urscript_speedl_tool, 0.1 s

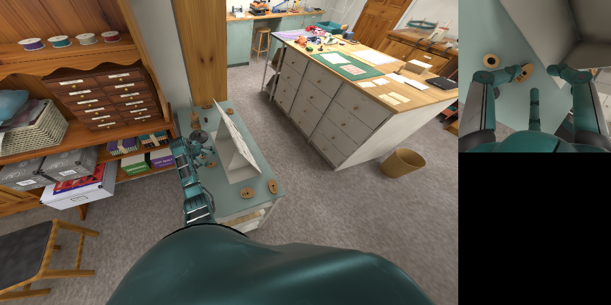R -116 680 497, 57 81 17, 61 -27 -74, 50, tips 0 -34 152, 29 16 153, -29 16 152. Base. Head -24 52. Camera 1541, 0 79 61, 100 0 0

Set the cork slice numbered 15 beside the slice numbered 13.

speedl(in_tool([-0.028, 0.009, 0.038, -0.09, -0.04, -0.01]), a=5)
rq_move(169)
set_thumb([0.000, 0.000, 0.000])
set_index([0.000, 0.000, 0.000])
set_middle([0.000, 0.000, 0.000])
set_base([0.000, 0.000, 0.00])
set_head([0.00, 0.00])
